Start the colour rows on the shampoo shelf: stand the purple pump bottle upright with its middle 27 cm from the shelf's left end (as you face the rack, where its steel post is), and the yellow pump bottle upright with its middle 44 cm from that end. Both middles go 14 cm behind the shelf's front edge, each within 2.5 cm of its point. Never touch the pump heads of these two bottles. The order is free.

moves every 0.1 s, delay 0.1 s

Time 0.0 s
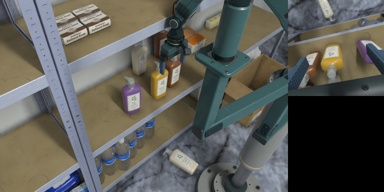C548 R531690466500600500424500435110

hold
R497505498502501502500
R492512494505502504500
R487520490509503507500
R482526488511504509500
R480529486513505510500
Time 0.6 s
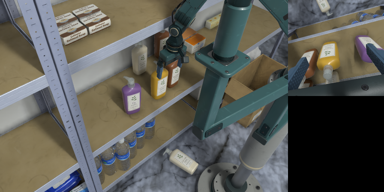C548 R527696463493599508422500438110

R479530485514505510500
R479530485515505510500
R479530485515505510500
R479530485515505510500
R480530485515505510500
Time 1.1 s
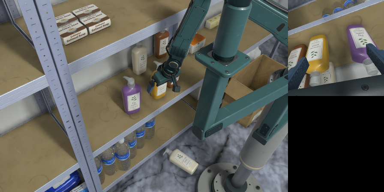C548 R517711455478592533417500445110

R480529486515505509500
R480529486515505509500
R480529487515505509500
R480529488515505508500
R479529490516505508500
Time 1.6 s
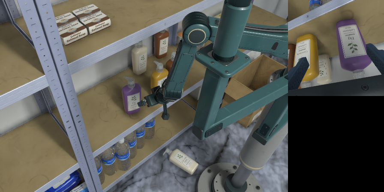C548 R507726449469576557412500452110

R479528492516505508500
R481527496515504507500
R481525501514504506500
R483522505513503505500
R486517510510502504500
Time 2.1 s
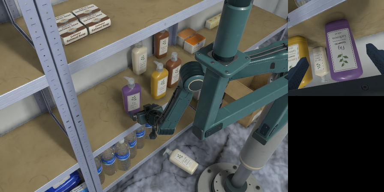C548 R497740446466554577409500460110

R491511511506501503500
R495505507503500502500
hold
hold
hold
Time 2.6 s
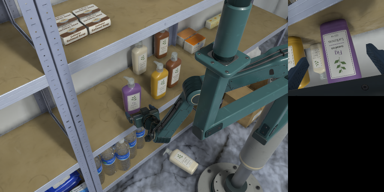C548 R494744449465547581408500461110

R496500511
R491500522
R487500533
R485500537
R485500536
R487499531
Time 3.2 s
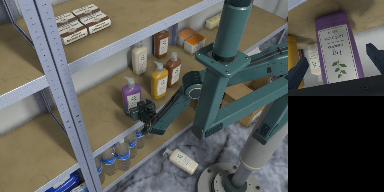C548 R489744461465547581408500461110

R490500524
R492499518
R496500509
R499500504
hold
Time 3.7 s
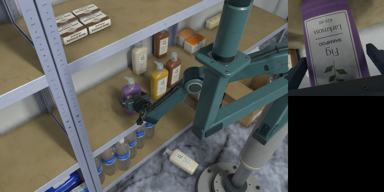C548 R484743472465547581408500461110

hold
R500500500500500500460
R500500500500500500460
R500500500500500500460
hold
R500500500500500500460
R500500500500500500460
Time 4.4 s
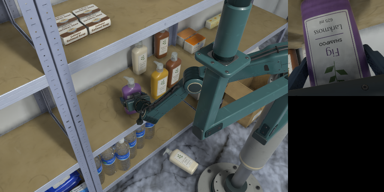C548 R484743472465547581408500461090

R500499500500500500490
R500494500500500500490
R500489500500500500490
R499485500
R499486500
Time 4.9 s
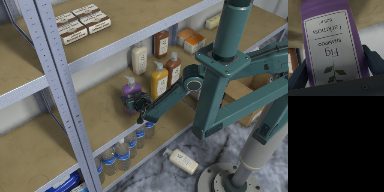C548 R484741472465547581408500460090

R500490499
hold
hold
R499498500
hold
R495498501500498500500
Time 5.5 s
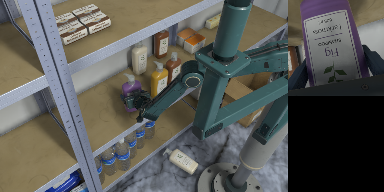C548 R484739472465547581408500461090

R487498502500494500500
R477498504500490501500
R471499504500488501500
R469499505500487500500
R468499504501486500500
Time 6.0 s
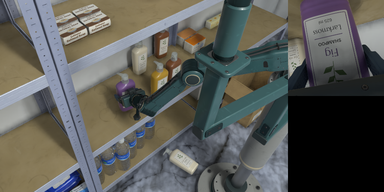C548 R475739473454547575414500448090

R472502504501488500500
R479508502500491500500
R488512501500494500500
R494511501
R498507500
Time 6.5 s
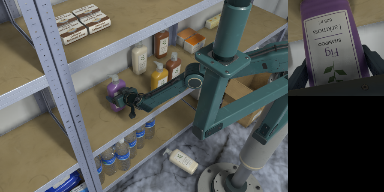C548 R464742475443547567424501435090

hold
R500500499
hold
hold
R500501500500500500520
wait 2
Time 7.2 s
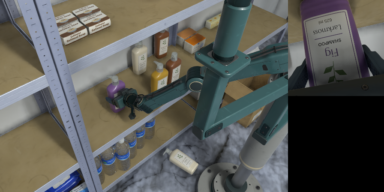C548 R464743475443547567424500435090

R501501500500500500500
hold
hold
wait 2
R508501490500500500495
R516500480
